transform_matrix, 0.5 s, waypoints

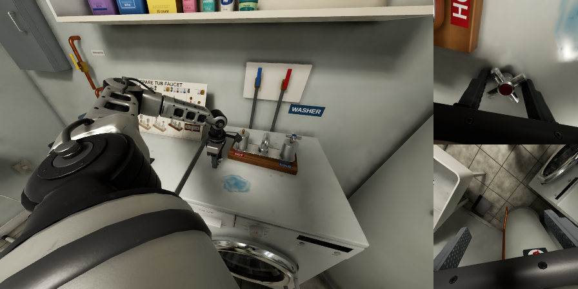R 358 -310 420, 0 0 -100, 0 100 0, 110. L 365 454 15, 0 -1 -100, -82 -57 1, 52. Base. Head 55 38. Camera 90 70 475, 46 64 -61, 82 -58 0
right matrix: -1.000 0.000 0.000 0.358 0.000 1.000 0.000 -0.310 0.000 0.000 -1.000 0.420; gripper: 0.110
left matrix: 0.575 -0.818 -0.002 0.365 -0.818 -0.575 -0.006 0.454 0.004 0.006 -1.000 0.015; gripper: 0.052
base: 0.000 0.000 0.000
head: 0.953 0.659

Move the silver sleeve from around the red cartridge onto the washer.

left matrix: 0.574 -0.819 -0.004 0.365 -0.819 -0.574 -0.006 0.454 0.003 0.006 -1.000 0.043
